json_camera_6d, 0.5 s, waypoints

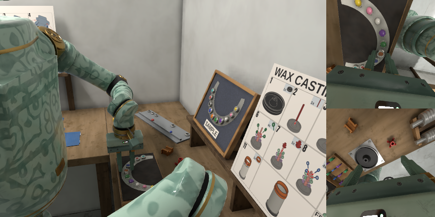R 32 299 402, -1 92 39, -6 39 -92, 110. L -122 192 863, -1 92 39, -97 9 -23, 27. Base. Camera 1394, 1 -92 -39
{"right": {"position": [0.032, 0.299, 0.402], "rotation": [0.998, 0.032, -0.054, -0.062, 0.390, -0.919], "gripper": 0.110}, "left": {"position": [-0.122, 0.192, 0.863], "rotation": [0.244, 0.377, -0.894, -0.970, 0.086, -0.229], "gripper": 0.027}, "base": [0.000, 0.000, 0.000]}

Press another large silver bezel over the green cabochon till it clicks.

{"right": {"position": [0.032, 0.299, 0.402], "rotation": [0.998, 0.031, -0.054, -0.062, 0.390, -0.919], "gripper": 0.110}, "left": {"position": [-0.044, 0.110, 1.019], "rotation": [0.245, 0.377, -0.893, -0.970, 0.086, -0.229], "gripper": 0.031}, "base": [0.000, 0.000, 0.000]}
